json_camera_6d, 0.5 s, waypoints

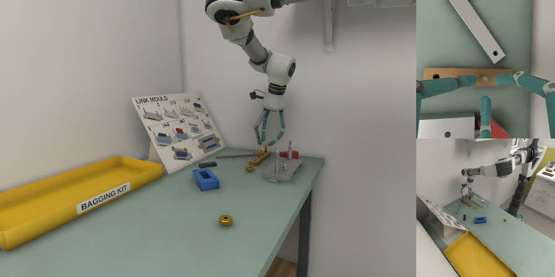R 221 11 981, -9 86 51, 86 -19 47, 28, tips 0 -20 200, 17 10 200, -18 11 200. Base. Camera 309, -4 -97 -22
{"arm": {"position": [0.221, 0.011, 0.981], "rotation": [-0.497, -0.478, 0.724, 0.864, -0.191, 0.467], "gripper": 0.028, "thumb": [0.000, -0.020, 0.200], "index": [0.017, 0.010, 0.200], "middle": [-0.018, 0.011, 0.200]}, "base": [0.000, 0.000, 0.000]}

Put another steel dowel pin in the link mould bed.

{"arm": {"position": [0.218, 0.043, 1.000], "rotation": [-0.511, -0.173, 0.842, 0.859, -0.144, 0.492], "gripper": 0.028, "thumb": [0.000, -0.020, 0.200], "index": [0.018, 0.010, 0.200], "middle": [-0.018, 0.011, 0.200]}, "base": [0.000, 0.000, 0.000]}
